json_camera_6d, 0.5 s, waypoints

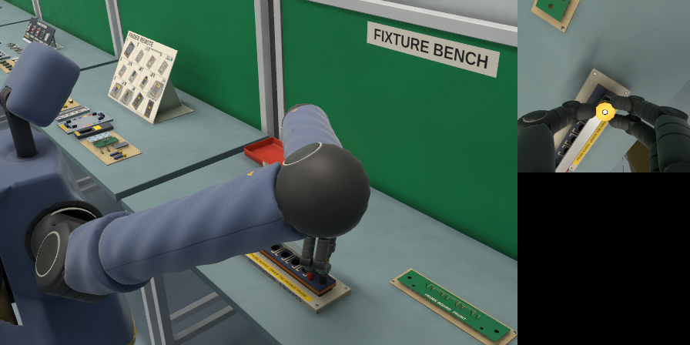R 146 207 1324, 5 87 49, -41 46 -79, 17, tips 0 -21 158, 15 18 160, -15 18 159. Base. Camera 927, -5 -87 -49
{"arm": {"position": [0.146, 0.207, 1.324], "rotation": [0.910, 0.158, -0.383, -0.411, 0.462, -0.786], "gripper": 0.017, "thumb": [0.000, -0.021, 0.158], "index": [0.015, 0.018, 0.160], "middle": [-0.015, 0.018, 0.159]}, "base": [0.000, 0.000, 0.000]}

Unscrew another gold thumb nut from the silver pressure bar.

{"arm": {"position": [0.145, 0.208, 1.323], "rotation": [0.865, -0.284, 0.413, 0.498, 0.395, -0.772], "gripper": 0.002, "thumb": [0.000, -0.015, 0.155], "index": [0.015, 0.014, 0.158], "middle": [-0.015, 0.015, 0.158]}, "base": [0.000, 0.001, 0.000]}
